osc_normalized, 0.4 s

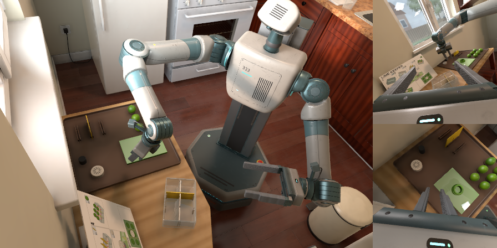R 664 -265 107, 3 -42 -91, -100 -7 0, 34. L 608 162 263, 36 -93 -7, -90 -33 -29, 128. Base. Camera 1144 147 1041, -60 -26 -75, -51 85 11

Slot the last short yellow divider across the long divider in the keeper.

[-0.080, -0.567, -0.030, -0.010, -0.006, -0.311, 0.47, 0.000, -0.002, 0.000, 0.000, 0.000, 0.000, -1.00, 0.000, 0.000, 0.000]
